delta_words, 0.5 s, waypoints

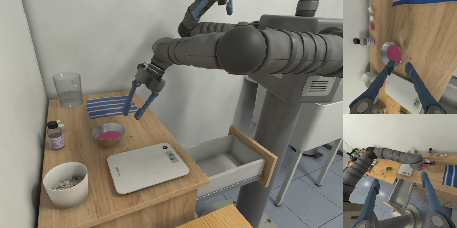R 142 15 836, -36 56 -75, -83 19 53, 124. L -130 353 681, -47 86 -21, 78 52 36, 33. Camera 1317, 2 46 89, 100 -4 0

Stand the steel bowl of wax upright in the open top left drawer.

L left 31 down 66 near 13
